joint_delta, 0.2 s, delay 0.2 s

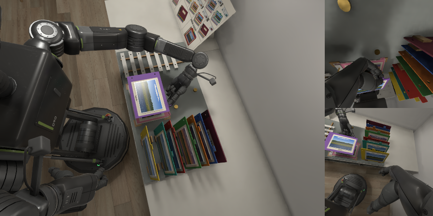R joints 131 64 -72 130 127 -102 84, 252 -190 1104, -43 22 -88, 90 -1 -44, 96, tips 15 -12 123, 23 106 124, 6 106 125, -10 40 66, -22 39 60. L joints 73 30 -57 57 116 -108 96, 504 114 898, -52 -85 2, 15 -7 99, 0, tips 15 -42 124, 23 -53 125, 6 -55 125, -10 -43 55, -22 -42 51. Torso joints 214. Base. Camera 426 -155 1592, 6 33 -94, 99 8 9

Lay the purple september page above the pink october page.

Rt500500500m500500500r500500501l501500500 L491489498475496498478500t504483493i499506498m499511494r500500500l501500500
